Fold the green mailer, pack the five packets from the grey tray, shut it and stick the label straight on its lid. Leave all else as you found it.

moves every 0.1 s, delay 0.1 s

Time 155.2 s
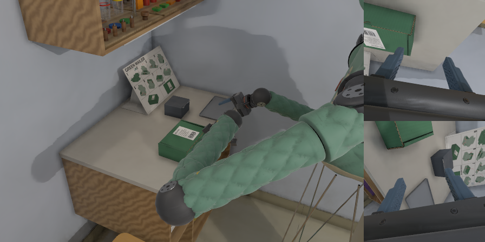C533 R556715608428558539450418528070e714728589 L521716535446579530452500412070e501663404

done
